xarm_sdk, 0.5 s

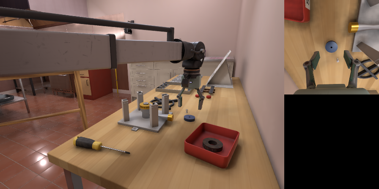R 890 -405 66, 0 0 -100, 2 100 0, 72. Base. Camera 239 -508 311, 85 44 -28, 44 -90 -4
arm.set_servo_cartesian([890.2, -405.3, 65.5, 179.8, -0.1, 178.9])
arm.set_gripper_position(634)
base.move(0.0, 0.0, 0.0)

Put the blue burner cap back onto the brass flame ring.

arm.set_servo_cartesian([890.2, -405.4, 47.9, 180.0, 0.0, 178.9])
base.move(0.0, 0.2, 0.0)
